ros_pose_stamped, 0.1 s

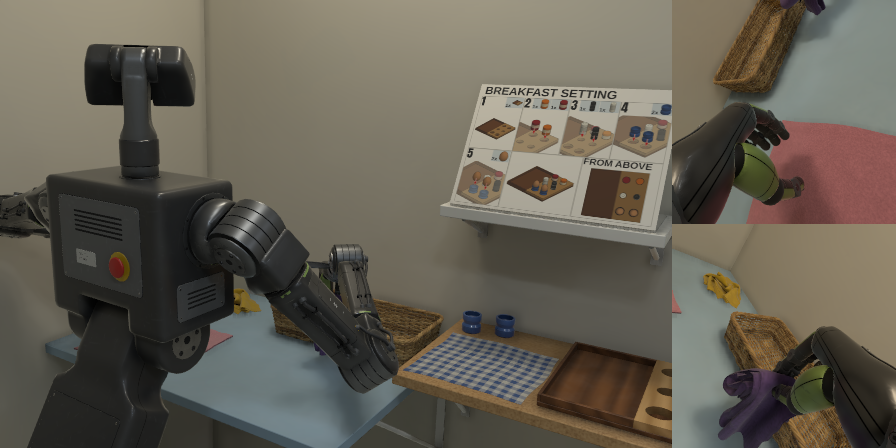R 533 -34 173, 24 25 -94, 69 63 35, 4, tips 13 35 124, 22 54 127, 5 56 126, -13 50 123, -27 49 109. L 422 333 92, 1 -1 -100, -72 69 -1, 50, tips 15 -14 124, 21 -79 125, 4 -79 125, -13 -80 122, -27 -82 109. Base. Camera -708 -872 707, 81 53 -23, 55 -83 2
right_pose: {position: {x: 0.5334, y: -0.0345, z: 0.1727}, orientation: {x: 0.395, y: 0.901, z: 0.165, w: 0.064}}
right_gripper: {position: 0.0044}
right_thumb: {thumb_x: 0.0129, thumb_y: 0.0354, thumb_z: 0.1244}
right_index: {index_x: 0.0225, index_y: 0.0538, index_z: 0.1266}
right_middle: {middle_x: 0.0047, middle_y: 0.0560, middle_z: 0.1264}
right_ring: {ring_x: -0.0132, ring_y: 0.0496, ring_z: 0.1228}
right_little: {little_x: -0.0274, little_y: 0.0492, little_z: 0.1093}
left_pose: {position: {x: 0.4218, y: 0.3331, z: 0.0917}, orientation: {x: -0.392, y: 0.920, z: -0.005, w: 0.001}}
left_gripper: {position: 0.0502}
left_thumb: {thumb_x: 0.0151, thumb_y: -0.0142, thumb_z: 0.1244}
left_index: {index_x: 0.0211, index_y: -0.0793, index_z: 0.1252}
left_middle: {middle_x: 0.0041, middle_y: -0.0795, middle_z: 0.1250}
left_ring: {ring_x: -0.0127, ring_y: -0.0803, ring_z: 0.1219}
left_little: {little_x: -0.0272, little_y: -0.0818, little_z: 0.1088}
base: {forward: 0.0000, left: 0.0000, turn_left: 0.000}

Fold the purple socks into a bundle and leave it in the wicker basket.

right_pose: {position: {x: 0.5664, y: -0.0568, z: 0.1874}, orientation: {x: 0.461, y: 0.871, z: 0.151, w: 0.075}}
right_gripper: {position: 0.0000}
right_thumb: {thumb_x: 0.0193, thumb_y: 0.0713, thumb_z: 0.1071}
right_index: {index_x: 0.0187, index_y: 0.0309, index_z: 0.1160}
right_middle: {middle_x: 0.0045, middle_y: 0.0434, middle_z: 0.1199}
right_ring: {ring_x: -0.0124, ring_y: 0.0476, ring_z: 0.1220}
right_little: {little_x: -0.0272, little_y: 0.0501, little_z: 0.1093}
left_pose: {position: {x: 0.4218, y: 0.3334, z: 0.0915}, orientation: {x: -0.392, y: 0.920, z: -0.005, w: 0.001}}
left_gripper: {position: 0.0501}
left_thumb: {thumb_x: 0.0151, thumb_y: -0.0138, thumb_z: 0.1244}
left_index: {index_x: 0.0209, index_y: -0.0793, index_z: 0.1250}
left_middle: {middle_x: 0.0043, middle_y: -0.0795, middle_z: 0.1252}
left_ring: {ring_x: -0.0126, ring_y: -0.0803, ring_z: 0.1219}
left_little: {little_x: -0.0271, little_y: -0.0819, little_z: 0.1088}
